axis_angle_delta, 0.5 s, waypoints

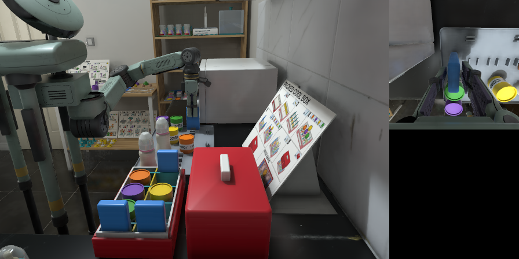R 632 183 93, 0 0 -100, -17 -99 0, 34. Base. Camera 514 -997 451, 10 93 -35, 99 -12 -3

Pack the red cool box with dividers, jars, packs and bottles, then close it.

position: 0.0 0.0 -0.2; gripper: 1.0
base: 0.0 0.0 0.0
